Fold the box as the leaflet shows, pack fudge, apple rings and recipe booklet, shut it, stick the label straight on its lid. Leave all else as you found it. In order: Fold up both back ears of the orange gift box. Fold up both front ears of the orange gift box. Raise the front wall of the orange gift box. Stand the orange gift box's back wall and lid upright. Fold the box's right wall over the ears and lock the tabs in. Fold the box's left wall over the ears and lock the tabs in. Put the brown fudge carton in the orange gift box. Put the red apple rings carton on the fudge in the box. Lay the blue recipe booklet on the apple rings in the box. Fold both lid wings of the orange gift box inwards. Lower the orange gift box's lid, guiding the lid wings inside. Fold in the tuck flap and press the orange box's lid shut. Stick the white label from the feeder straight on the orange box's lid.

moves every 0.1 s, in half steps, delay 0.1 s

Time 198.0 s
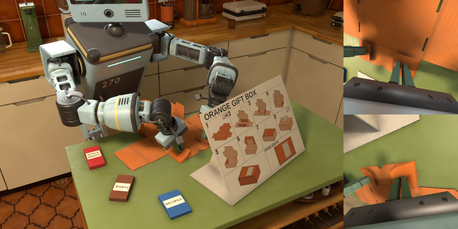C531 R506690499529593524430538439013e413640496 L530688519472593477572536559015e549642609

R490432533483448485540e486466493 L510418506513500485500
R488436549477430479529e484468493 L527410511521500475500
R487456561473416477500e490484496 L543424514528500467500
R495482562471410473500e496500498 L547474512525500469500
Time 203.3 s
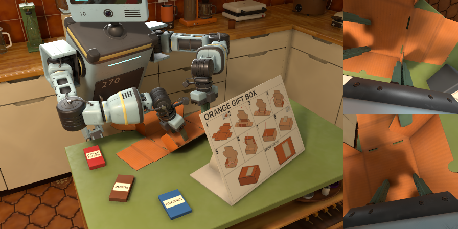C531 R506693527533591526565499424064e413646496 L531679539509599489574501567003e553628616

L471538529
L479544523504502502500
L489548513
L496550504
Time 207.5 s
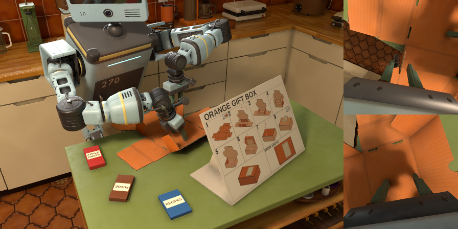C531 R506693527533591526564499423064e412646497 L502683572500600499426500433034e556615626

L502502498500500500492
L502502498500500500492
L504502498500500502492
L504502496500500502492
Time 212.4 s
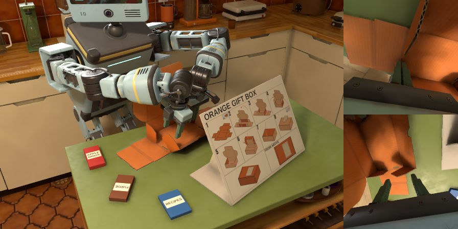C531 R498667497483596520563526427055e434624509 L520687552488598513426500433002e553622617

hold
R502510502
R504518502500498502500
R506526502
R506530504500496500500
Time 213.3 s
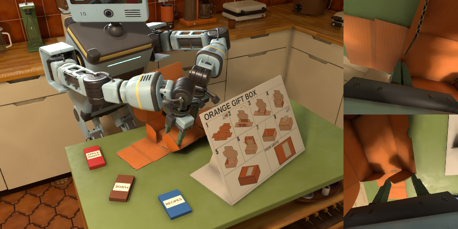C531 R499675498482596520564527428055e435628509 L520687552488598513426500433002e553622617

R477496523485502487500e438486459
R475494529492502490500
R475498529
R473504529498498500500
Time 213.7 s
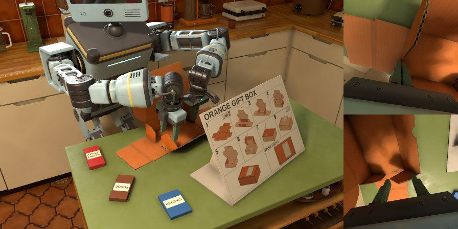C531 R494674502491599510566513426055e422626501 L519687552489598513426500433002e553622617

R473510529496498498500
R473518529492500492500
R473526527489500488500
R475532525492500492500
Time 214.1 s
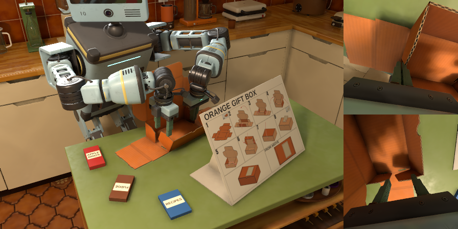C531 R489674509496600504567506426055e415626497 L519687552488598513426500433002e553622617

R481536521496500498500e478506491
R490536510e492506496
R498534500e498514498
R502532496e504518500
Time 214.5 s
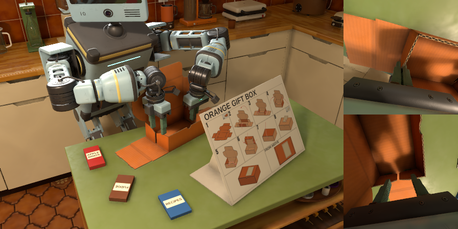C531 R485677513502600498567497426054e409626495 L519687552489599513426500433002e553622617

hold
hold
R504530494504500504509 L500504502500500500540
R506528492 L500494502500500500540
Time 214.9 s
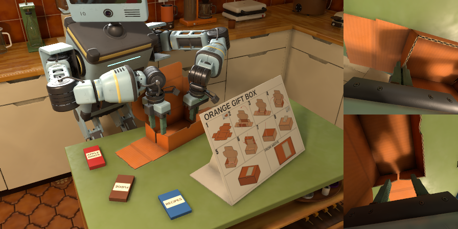C531 R485677513502600498567497426053e409626495 L519687553489599513426500433002e553622617

R508530490 L506474496500500500536
R508532490 L514456493
R508532490 L522436497
L532424505498500498500
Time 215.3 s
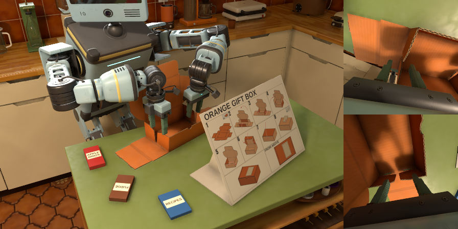C531 R485676513502600498567496426061e409626495 L520680553489599513426500433045e553620618

L547438530496500496500
L561468555496502494500
L565496571494500492500e526494593
L566512575494500490500e523500597
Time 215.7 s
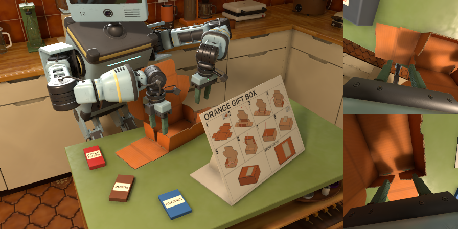C531 R486676513503600497567496426061e409626495 L531669562493599509426501433045e556615628

L566518577494500490500
L566522577494500492500
L563532573494500492500
L559548565496500494500
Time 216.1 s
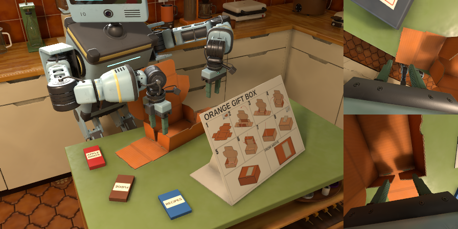C531 R486676513503600497567496426061e410626495 L545672580500600503426502433045e560617650

L548566548500500496500
L540580532e500526538
L525572515e501520518
L510554504500500500500
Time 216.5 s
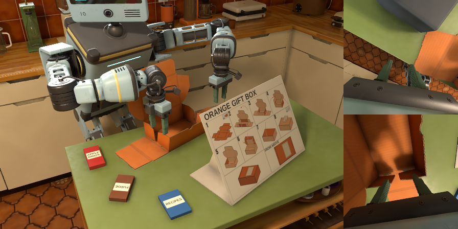C531 R486676513503600497567496426061e409626495 L554687590502600502426503433045e561624664

L502536498
L502522496
L502512496
hold
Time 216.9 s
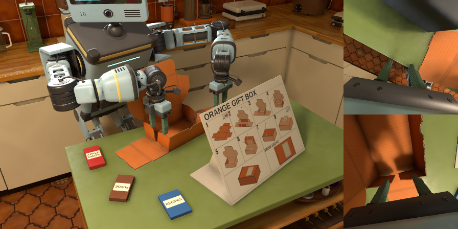C531 R486676513503600497567496426061e410626495 L554693590502600501426502433045e561627665

hold
R502536492504500506496 L495504486502502500500
L487500477502506500500
L485500475
L491502482500500502500
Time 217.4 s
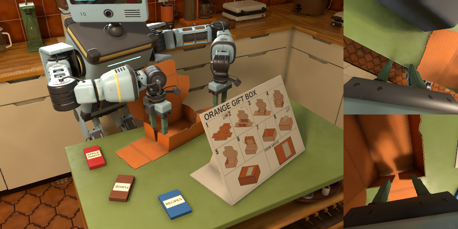C531 R486676513502600497567496426056e410626495 L553693588502600501424503435045e561627663

L495498488498500504500
L498490490496500504500
L495478488
L495468486
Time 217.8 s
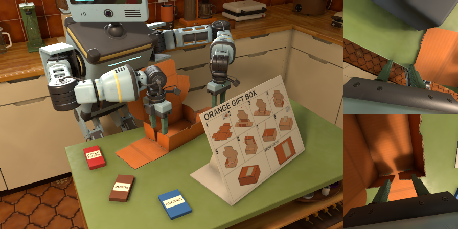C531 R486676513502600497567496426056e410626495 L551692587501600501424501435044e561626662

L493462484
R502534494 L493464484
L495478486
hold
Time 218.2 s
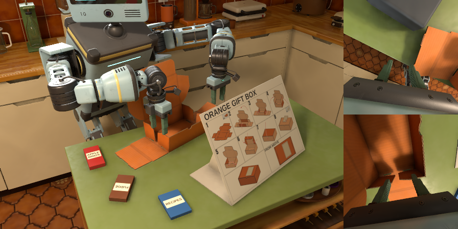C531 R486676513502600497567496426056e410626495 L550684586501600501424501435044e561624661

hold
hold
L493494486
L485486479496500504500
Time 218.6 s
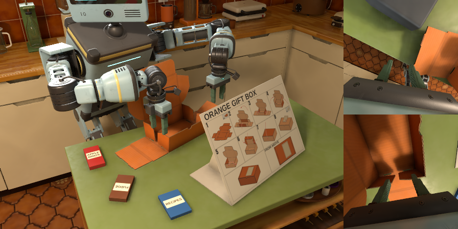C531 R486676513502600497567496426056e410626495 L550683586501600501424501435044e561624661

L472486465487500515500e500496502
L460492456475500529500e501506512
L450502448470500535500e499518516
L448518448472500533500e502522508
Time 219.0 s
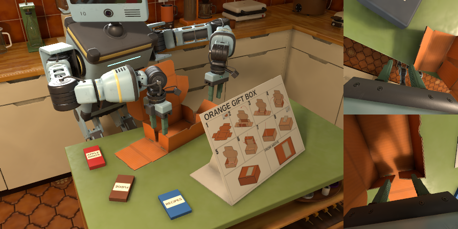C531 R486676512502600497567497425056e410626495 L545679581490599491425487435043e561623661

L466536464487500515500
L489542484506500492500
L500550498523500475500
L506546502528500467500
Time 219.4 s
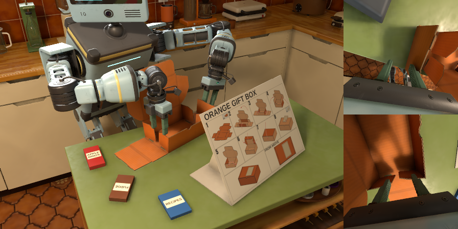C531 R486676512502600497567497426056e410626495 L537685574480596482427473437045e562626659

L506534500525500473500
L504524496517500481500
L502514496508500490500
hold
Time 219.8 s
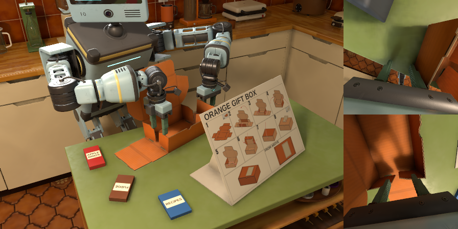C531 R486676512502600498567497426056e410626495 L538692575499600498424498435044e562625648

hold
hold
L496502492502500500500
L491502488502498500500
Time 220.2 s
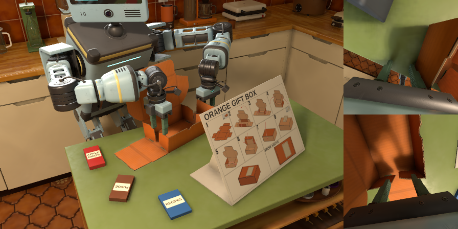C531 R486676512502600498567497426056e410626495 L538693575500600499424500435045e562625647

L493494488500498504500
L496486490494500508500
L498480490487500515500
L495480488481500523500
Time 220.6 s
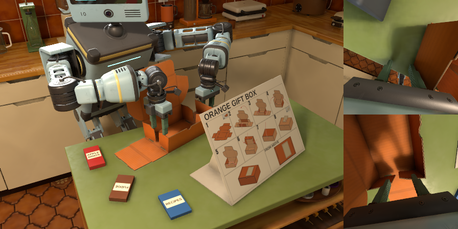C531 R486677512502600497567497426056e410626495 L536691574498600498425497434044e562624647

L493480486473500531500
L491478484468500536500e499518564
L487476479466500542500
L485476473468504548500
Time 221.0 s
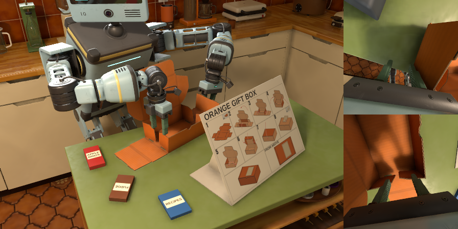C531 R486677512502600497567497426056e410626495 L535687573477595481428470437044e562628658

L485476469476508549500
L482474463484514549500
L480470459496520542500
L478468457507522532500
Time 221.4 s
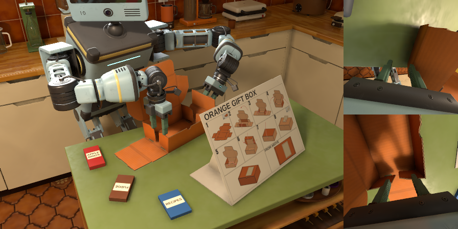C531 R486677512502600498567497426056e410626495 L530681567444577468442436450045e562634661

L474472453513524523500
L472480455515522517500
L483490471510512510500
L495498488
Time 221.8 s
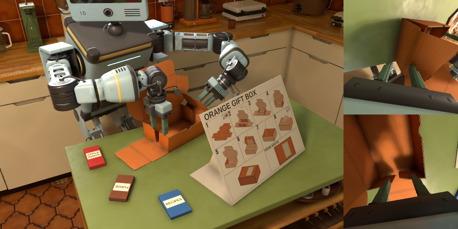C531 R486677512502600498567497426056e410626495 L525674558426565485447429454045e562636643

L502502498502500500500
hold
L498504492
L477506473508502498500e494490464
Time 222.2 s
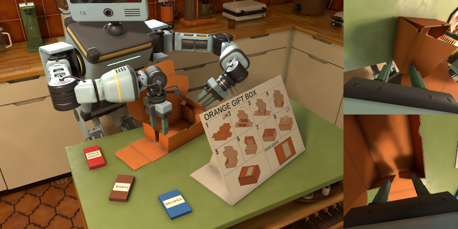C531 R486677512502600498567497426056e410626495 L524674557425565488447429454045e561635641

L458508454516504497500e487486433
L460510458518504493500
L477510471516504489500
L489512484521502481500
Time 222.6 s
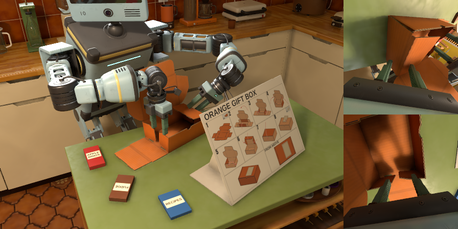C531 R486677512502600498567497426056e410626495 L518674552426566494445433450045e559633630

L496516490527500473500
L496524490530500467500
L496530492532500464497
L496538492532500464490
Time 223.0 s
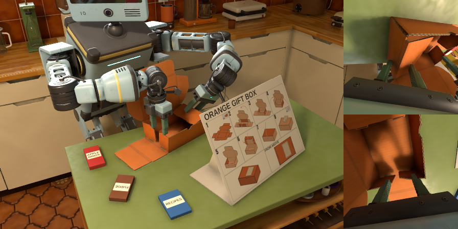C531 R486677512502600498567497426056e410626495 L515677549440580509433457440045e555627620

L498544494530500467500
L494548492527500471508
L496548492521500475500
L500536496513500487500
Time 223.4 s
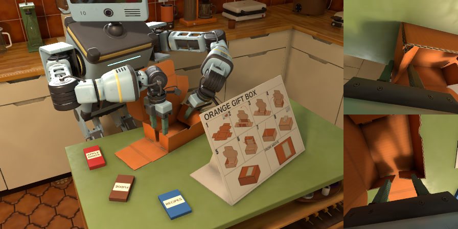C531 R486677512502600497567497426056e410626495 L515683549462588529426490433043e548623607

Le494498492
R498532494
L502506500498500500497
L502506500500500500496
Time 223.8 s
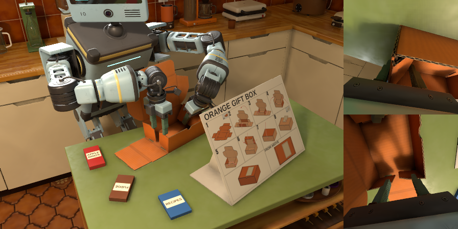C531 R486677512503600497567496426055e410626495 L515687548468588534426498433046e545623604

L502504498500500500509
L502504498
hold
hold
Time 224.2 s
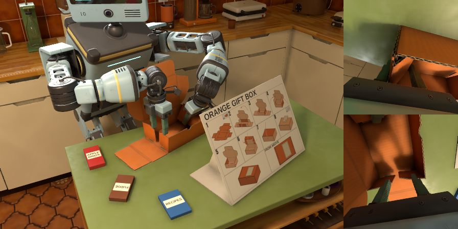C531 R486677512503600497567496426056e410626495 L515687548468589533426498433045e545623604

L519506515502500500490
L531508527504500498490
L529508525504502498464
hold
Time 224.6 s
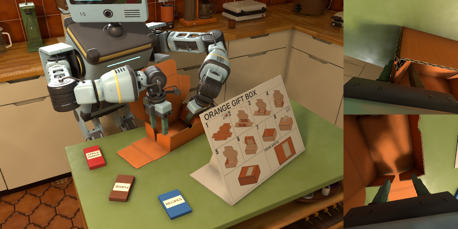C531 R486677512502600498567497426056e410626495 L518688551469589534426499433038e547623606

hold
L506502504502500500500
hold
hold
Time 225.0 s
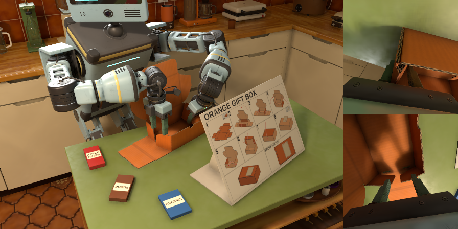C531 R486677512502600498567497426056e410626495 L519689552469589534425500433033e548623607

hold
L502500500
hold
hold
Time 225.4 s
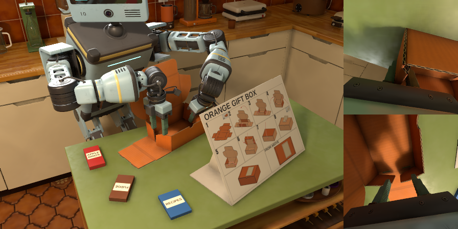C531 R486677512502600497567496426055e410626495 L519688553469589535425500433021e548623608

hold
hold
hold
hold
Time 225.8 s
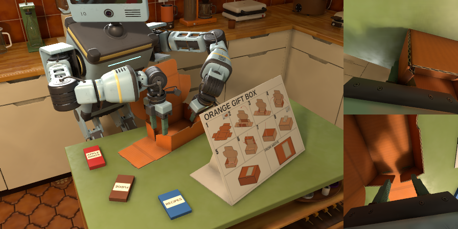C531 R486677512502600497567496426055e410626495 L520688554469589535426501433012e548623608

hold
hold
hold
R500522500 L500516494500502502508
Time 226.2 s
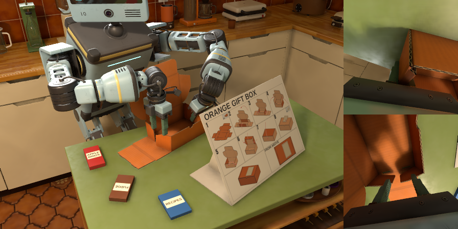C531 R486677512502600497567496425055e410626495 L520688554469589535426501433010e548623608

R500514500 L504528498
R500514500506500504500 L506534500500500500508
L506538500502500498508
L504536502504500500508
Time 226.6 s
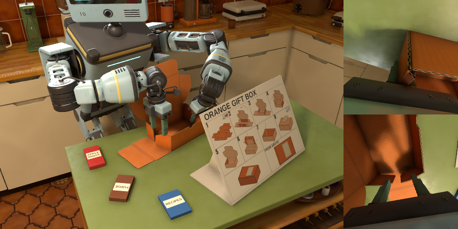C531 R486677512502600498567497426057e410626495 L520690553470589533425499434014e549624609

hold
hold
hold
hold
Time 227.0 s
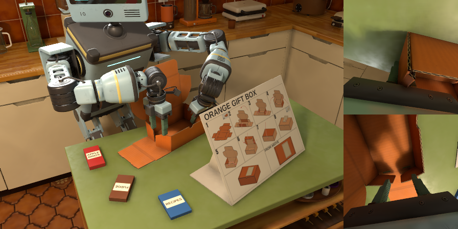C531 R486677512502600498566497425057e410626495 L520691553471590532425500434013e549623609

hold
R502510500 L500534506
R502508500 L500538506
L500540506
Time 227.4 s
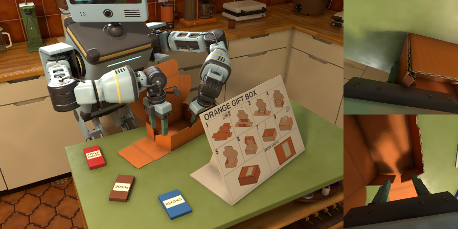C531 R486677512502600498566497425057e410626495 L521691553472591532425500434013e549623609

L500540506
hold
hold
hold
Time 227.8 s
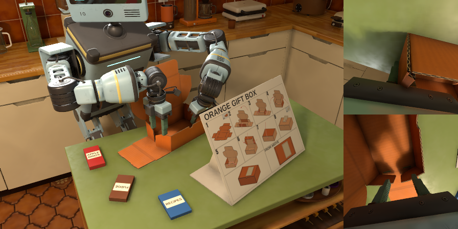C531 R486677512501600498567498425057e410626495 L521691553473591531425500434013e549623609

R504506498 L500544506
L500548506
L500550506
hold
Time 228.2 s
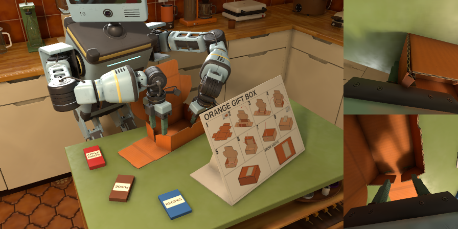C531 R485677512501600499567498425057e410626495 L521691553473591531425500434013e549623609

L500552506
hold
hold
R506504494500500500500 L506504496500500500500
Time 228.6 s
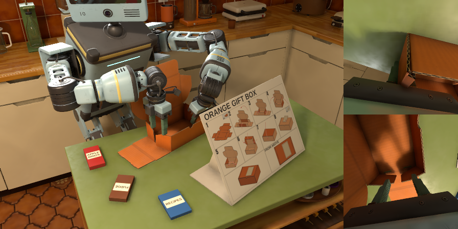C531 R485677512501600499567498425057e410626495 L521691553473591531425500434013e549624609

hold
L502506496502500504508
R500506500502500502500
hold
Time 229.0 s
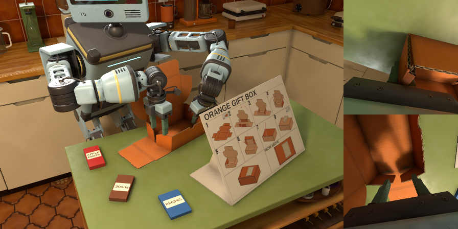C531 R486676512502600498567497425057e410626495 L522691552474592530425500434012e549623609

hold
L500506500504498502490
L500502502
hold
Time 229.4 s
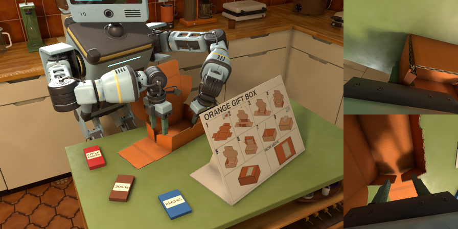C531 R486676512502600499567498425057e410626495 L522691552474592530425500434009e549623609

hold
hold
L500516502502502504507
L500526502
L500532502
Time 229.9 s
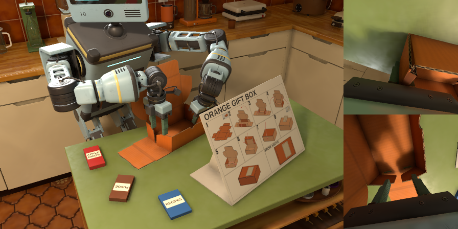C531 R486676512502600499567498425057e410626495 L522691552474592530425500434009e549623610

L500536502504500502500
L498536504504500504500
R504506496
hold
